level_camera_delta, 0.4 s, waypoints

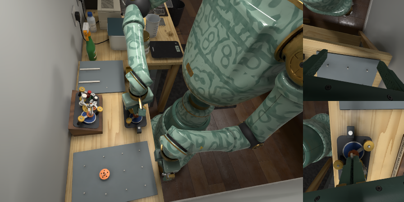R 10 631 354, 0 100 -1, -91 -1 -41, 3. L 120 639 149, 0 100 -1, 14 -1 -99, 110. Base. Camera 731, 10 84 54, 99 -12 0

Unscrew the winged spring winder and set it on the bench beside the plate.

R500500501500516500534 L500500500
